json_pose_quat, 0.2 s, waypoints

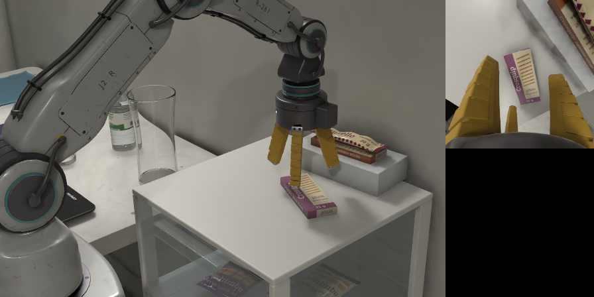R 558 -20 48, 0 0 -100, 92 -39 0, 91. Camera -206 -774 588, 56 72 -42, 78 -63 -4
{"arm": {"position": [0.558, -0.020, 0.048], "rotation": [0.002, 0.835, 0.550, 0.002], "gripper": 0.091}}

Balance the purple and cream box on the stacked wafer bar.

{"arm": {"position": [0.552, -0.028, 0.043], "rotation": [0.001, 0.835, 0.550, 0.002], "gripper": 0.090}}
